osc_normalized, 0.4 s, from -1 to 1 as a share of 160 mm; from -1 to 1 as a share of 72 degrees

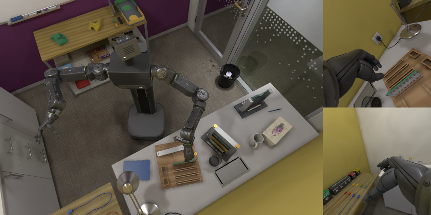R 562 -402 1296, 80 28 -53, 47 -84 26, 81, tips 13 -10 103, 18 89 104, 3 90 105, -11 90 102, -24 88 86. L 586 385 1017, 9 3 -100, -99 -13 -9, 14, tips 13 -26 105, 20 -52 106, 5 -52 106, -8 -34 56, -18 -33 50. Base. Camera 828 255 2291, -43 -3 -90, -4 100 -2

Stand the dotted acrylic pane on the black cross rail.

[0.000, 0.000, 0.000, 0.000, 0.000, 0.000, -1.00, 0.000, 0.000, 0.000, 0.000, 0.000, 0.000, 0.000, 0.000, 0.000, 0.000, 0.000, 0.000, 0.000, 0.000, 0.000, -0.005, 0.019, -0.479, -0.018, 0.033, 0.036, 0.66, 0.000, 0.000, 0.000, 0.000, 0.000, 0.000, 0.000, 0.000, 0.000, 0.000, 0.000, 0.000, 0.000, 0.000, 0.000, 0.000, 0.000, 0.000]
